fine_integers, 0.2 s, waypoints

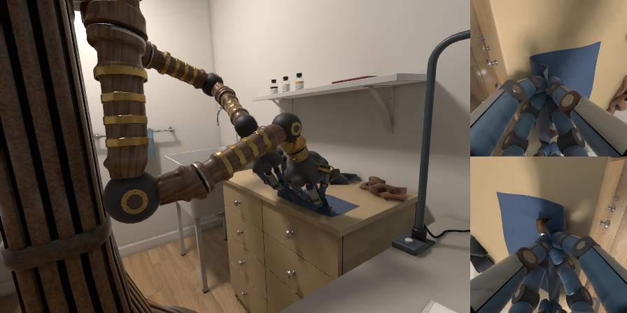R 586 -271 203, 51 6 -86, -63 71 -32, 0, tips 0 -6 182, 14 3 183, 2 12 181, -12 1 184. L 588 -97 203, 50 -8 -86, 66 68 32, 4, tips 0 9 183, 13 -3 182, 3 -14 180, -9 -2 183. Base. Camera 0 -781 494, 48 86 -18, 86 -50 -7
58555,-27052,20286,-10186,24121,-2002,0,0,-631,18213,1403,324,18281,207,1172,18124,-1202,90,18441,58818,-9727,20250,10706,23950,1888,362,0,934,18337,1277,-269,18212,288,-1388,17998,-917,-153,18339,0,0,0

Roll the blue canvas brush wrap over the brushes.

59406,-27122,20295,-10415,24734,-1681,0,0,382,17716,-205,33,17472,-10,-102,17451,626,7,17610,59647,-9712,20229,10921,24507,1527,0,0,-444,17697,-169,-46,17482,-31,-378,17492,556,20,17688,19,-11,-1
